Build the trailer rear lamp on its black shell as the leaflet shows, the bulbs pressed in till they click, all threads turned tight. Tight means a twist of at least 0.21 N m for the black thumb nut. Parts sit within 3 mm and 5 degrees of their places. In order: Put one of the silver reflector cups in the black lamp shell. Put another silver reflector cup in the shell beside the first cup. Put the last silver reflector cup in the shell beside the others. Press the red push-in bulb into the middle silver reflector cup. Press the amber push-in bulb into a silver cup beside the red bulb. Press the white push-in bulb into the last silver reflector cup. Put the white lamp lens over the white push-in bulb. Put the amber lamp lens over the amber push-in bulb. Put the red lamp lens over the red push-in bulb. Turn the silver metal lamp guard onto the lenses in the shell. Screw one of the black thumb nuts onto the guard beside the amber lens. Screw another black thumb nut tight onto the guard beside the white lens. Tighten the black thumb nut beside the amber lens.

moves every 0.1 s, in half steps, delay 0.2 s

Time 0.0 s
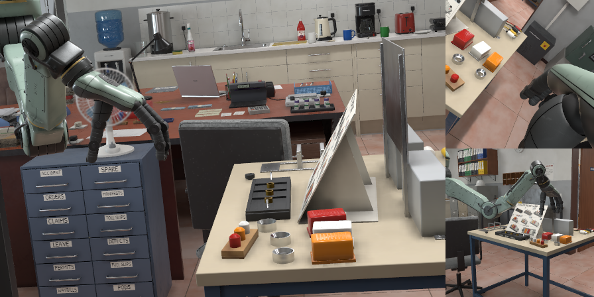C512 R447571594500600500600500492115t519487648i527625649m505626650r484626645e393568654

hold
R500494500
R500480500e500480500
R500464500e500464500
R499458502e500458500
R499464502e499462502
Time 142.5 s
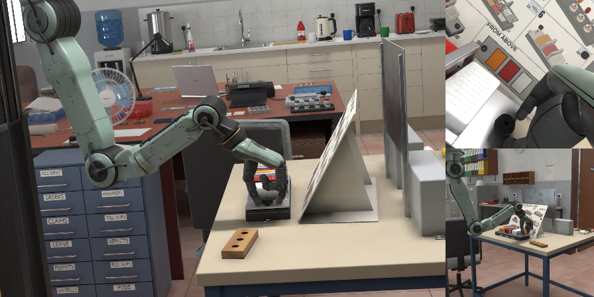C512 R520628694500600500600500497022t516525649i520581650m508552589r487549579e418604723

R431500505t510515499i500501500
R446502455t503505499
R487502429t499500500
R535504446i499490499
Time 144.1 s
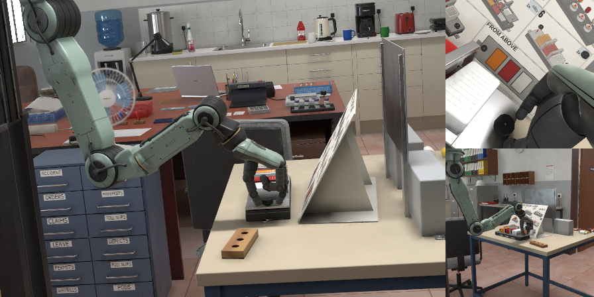C512 R521628695499600500600501497025t511522649i520580650m508553590r487549580e418604723

R431500505t511515499
R446502455t503505499i500501500
R482502431t500500499
R512504461t498498501i499490499
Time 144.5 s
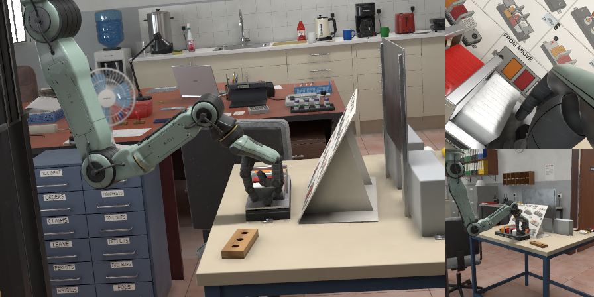C512 R512628701501600500600499497019t521532648i520587651m508553590r487549580e410607727

R530502514t499498501i500486499
R524498528i500491499
R509498518i500494499
hold
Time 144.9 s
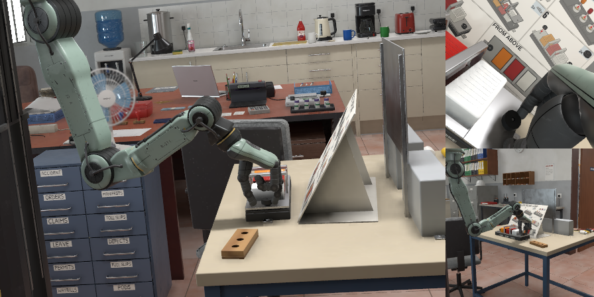C512 R516628697500600500600500497018t520530649i520581650m508553590r487549580e414606725

hold
Ri500499499
R498500499
R489500507
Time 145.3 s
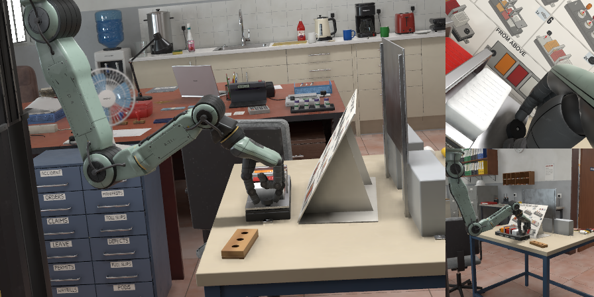C512 R516628698500600500600500497017t520530649i520579650m508553590r487549580e414606725

R469500521i499500500
R466500503
R478502458
R512502442i501488499
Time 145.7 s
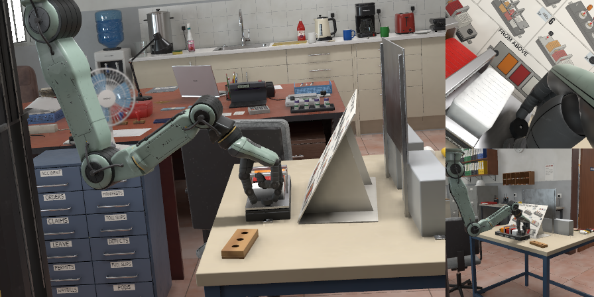C512 R513628700501600500600499497021t520530649i519588650m508553590r487549580e410607727

R554502472i501482498
R566500521
R539500566i500501500
R489500566i500504500
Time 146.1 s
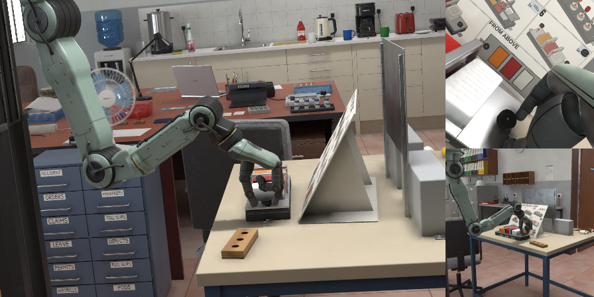C512 R519628693500600500600500497017t519530649i520578649m508553590r487549580e418604723

R442500532t512514500i499505501
R434500479t506510499
R463500435t501502499
R512502432
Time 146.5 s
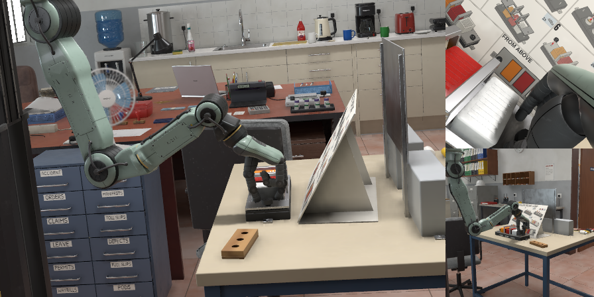C512 R512628701501600500600499497019t521531649i521586651m508553590r487549580e410607727

R557504467t498498500i499485498
R566500518
R537498565i500498499
R489498566i500501500
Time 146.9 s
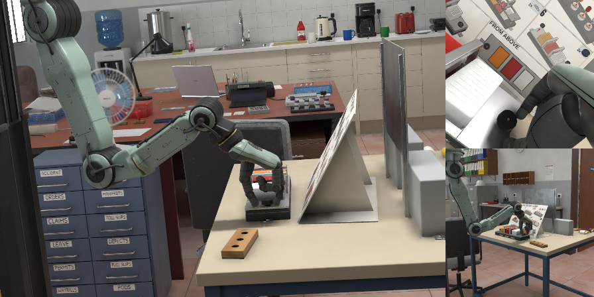C512 R519628693500600501600500497019t519530649i520582650m508553590r487549580e418604723

R441500534t514513500
R436500480t508511499
R465500436t502502500
R511502434t499499500
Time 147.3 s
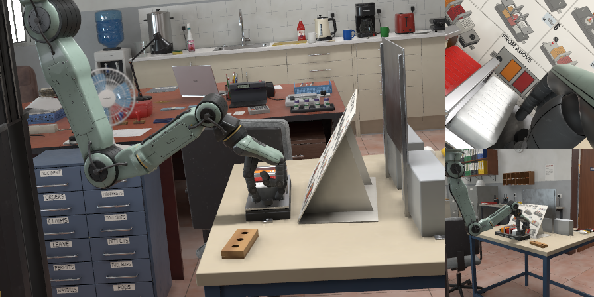C512 R513628702500600499600500497018t520530649i520582650m508553590r487549580e410607727

R557504467t498498500i499486498
R566500518i500491499
R537498565i500498500
R489498566i500501501
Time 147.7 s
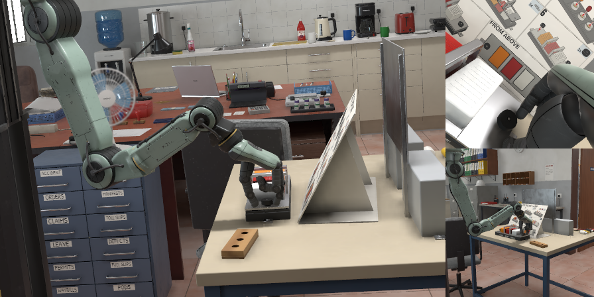C512 R520628694499600500600501497023t516525649i520581650m508553590r487549580e418604723

R442498532t513513500i500502500
R436500480t507510499
R463502438t501502500
R511502434
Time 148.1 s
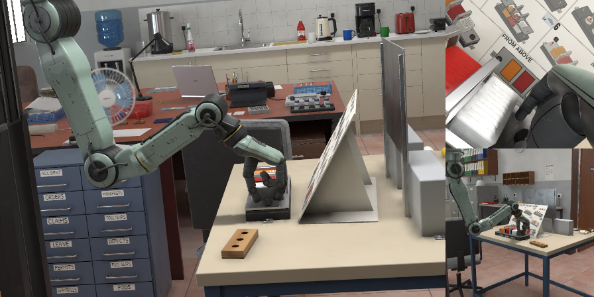C512 R513628702500600499600500497018t520530649i520582650m508553590r487549580e410607727

R558502465i499486499
R566500518t499499500i500491499
R535498564i499498500
R488498568i499501500
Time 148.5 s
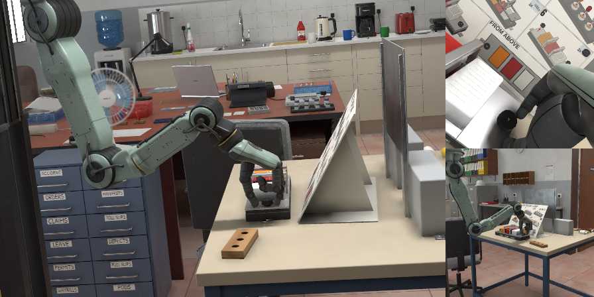C512 R520629694500600500600501497022t516525649i521581650m508553590r487549580e418604723

R442500535t514512500
R434500482t508510499i500501500
R463502438t501502500
R512502432
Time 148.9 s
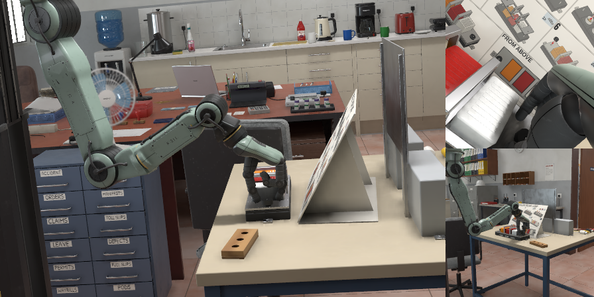C512 R512628701501600500600499497019t521531648i521585651m508553590r487549580e410607727

R558502462i498487498
R564500517i499491499
R535498564i500498500
R488498568i500501500
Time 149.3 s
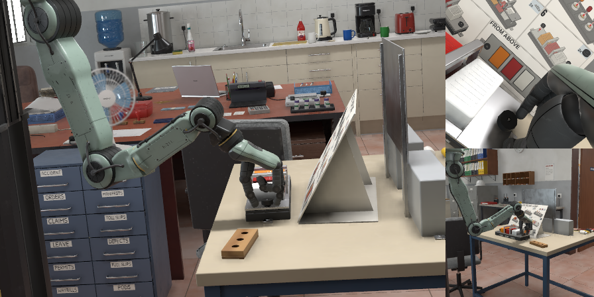C512 R520629694500600500600500497022t516526649i520581650m508553590r487549580e418604723

R441500537t515510500
R435500485t511510500
R463500438t502502500
R500502440t499500500
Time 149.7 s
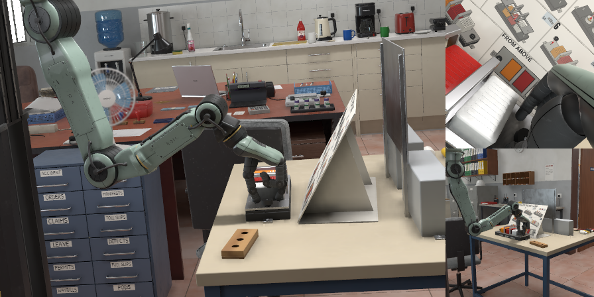C512 R512628701501600500600499497020t521531649i521586650m508553590r487549580e410607727

R524502484t498499500i499487499
R526492519i500487499
R516478521i499492499
R507478511i499494499
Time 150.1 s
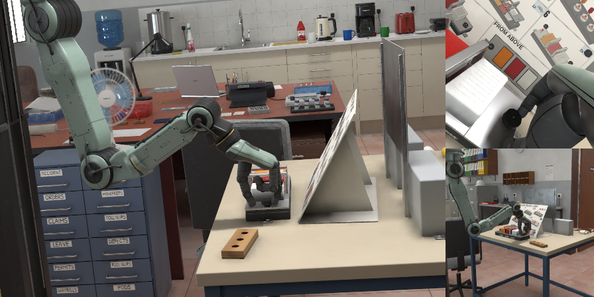C512 R515628695500600501600500497018t520531649i520583650m508553590r487549580e414606725

R503490503i500499499
Ri500503500
Ri500504501
hold
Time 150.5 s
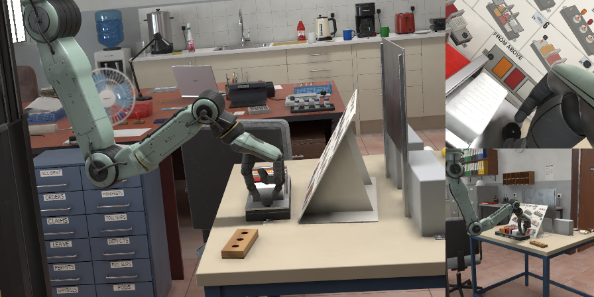C512 R516625697500600500600500497016t520531649i520579649m508553590r487549580e415605724

hold
Ri499501500
Rt500495501i500507501m499499504
Rt499482502i500521502m498506526
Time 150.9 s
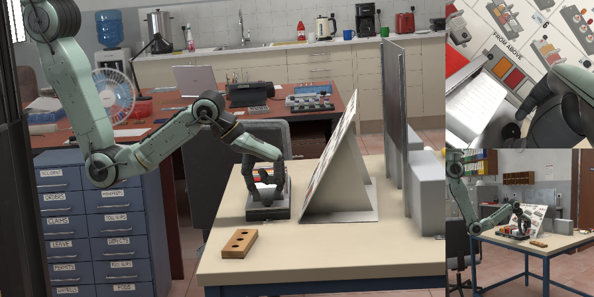C512 R516625698500600500600500497018t520531649i520582650m508553590r487549580e415605724

Rt500471502i503532501m497533551
Rt500463498i508534498m500560552
Rt501473496i508522496m502560532
Ri507511497m502540510
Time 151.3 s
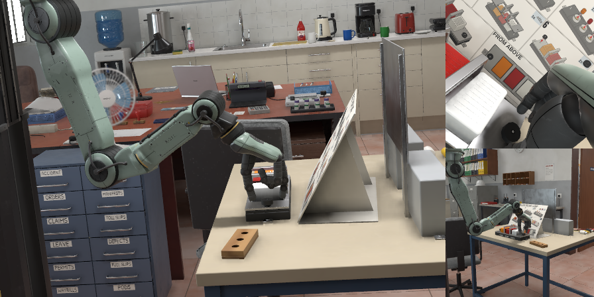C512 R516625697500600500600500497061t519508651i522608652m507568631r487549580e415605724

Rm501521501
hold
Rt500505501i501503499m500499499
R497500500t500510501i501499499m500492499
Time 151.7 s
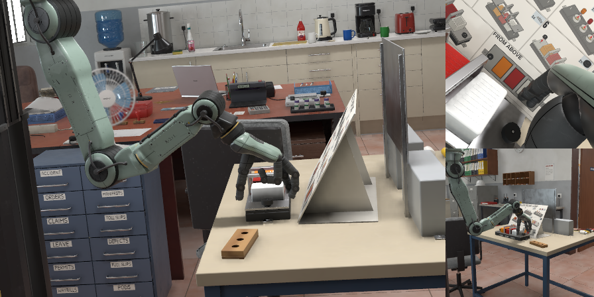C512 R516625697500600500600500497115t520488647i530620651m508625650r487549580e415605724

R496502499t500513501i500496499m500489500
Rt499512501i500494499m500489501
R500502500t499511500i500495498m500489500
R500504500t500511500i500494499m500489500
